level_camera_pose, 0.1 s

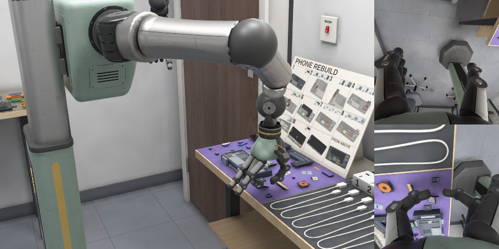R 193 600 1147, -4 100 0, -92 -3 -39, 21, tips 0 -20 129, 23 102 129, 0 19 131, -23 99 132. L -112 377 1775, 0 100 0, 40 0 -92, 126, tips 0 76 145, 23 -74 147, 0 -74 147, -23 -74 147. Base. Camera 632, -2 34 94, 100 4 0
R548650537496600500408497461021t500500500i500500500m500500500r500500500 L472594694500600500540500408126t500500500i500500500m500500500r500500500 B500500500

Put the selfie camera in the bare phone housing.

R549652534497600499408497461021r500504496
